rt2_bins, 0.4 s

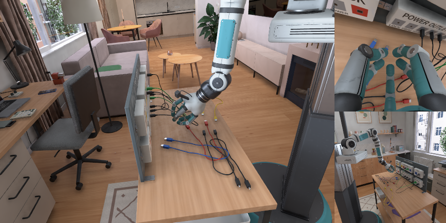R 468 407 948, 69 11 -71, -9 -97 -24, 24, tips 0 -20 147, 20 -6 146, 12 16 147, -12 17 147, -19 -6 146. Base. Camera 108 1088 1410, 45 -75 -48, -88 -47 -9

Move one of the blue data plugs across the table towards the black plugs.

0 113 158 78 121 146 106 215 128 128 128 128 128 128 128 128 128 128 128 128 128 128 128 128 128 128
